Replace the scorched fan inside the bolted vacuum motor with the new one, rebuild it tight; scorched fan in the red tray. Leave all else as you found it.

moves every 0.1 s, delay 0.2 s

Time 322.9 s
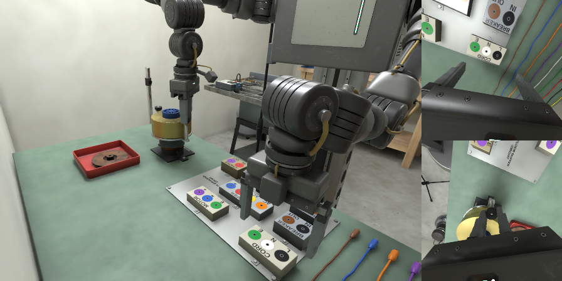C524 R484565431500600500454500411023e458468479 L529578330500600500574500433110e588541376

R501501500500559500500e500505500
R501501500500559500500
R501501500500559500500
R501501500500559500500
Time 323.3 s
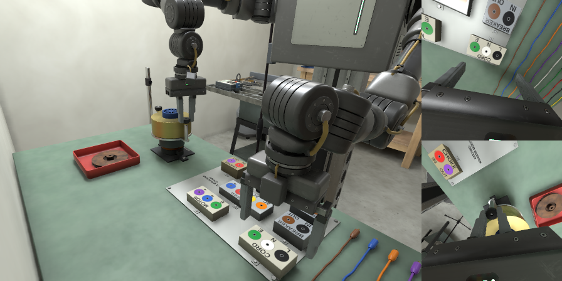C524 R484565431500600500403500475023e458471480 L530578330500600500574500433110e588542376

R501501500500559500500e499501501
R501501500500559500500e500493499
R501501500500559500500
R501501500500559500500e499501501
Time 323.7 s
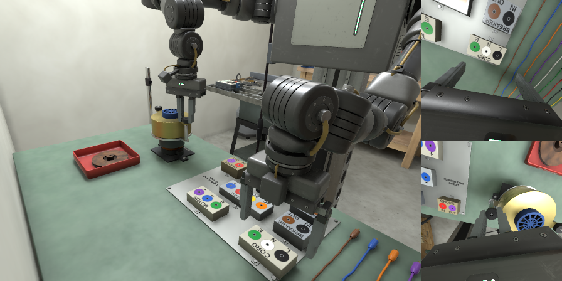C524 R484565431500600500417500556023e458471480 L530578330500600500574500433110e588542376

R500501500499559500500
R500501500500558500500
R501501500500558500500e501496498
R500501500499559500500e501493499
